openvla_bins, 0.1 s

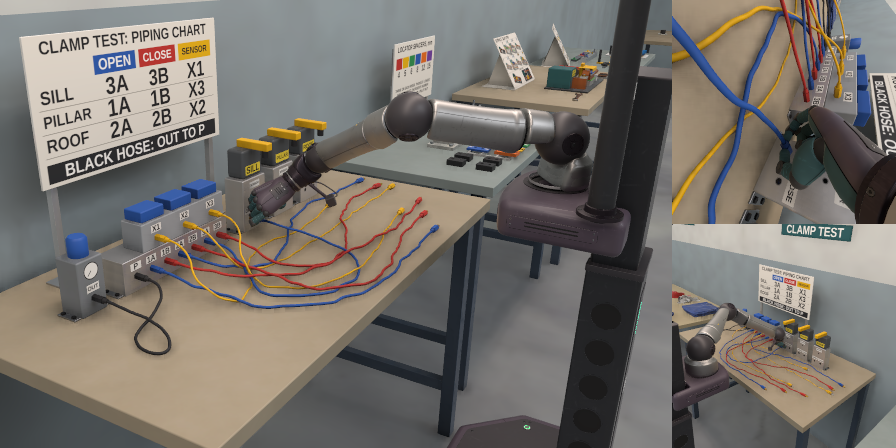R -205 -6 1759, -54 51 67, -56 37 -74, 3, tips 14 34 106, 19 58 108, 6 45 62, -10 43 55, -22 42 51. Base. Camera 671, 2 -93 -37

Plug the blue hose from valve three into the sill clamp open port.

127 127 129 126 127 131 0 128 128 128 128 128 128 128 128 128 128 128 128 128 128 128 128 128 128
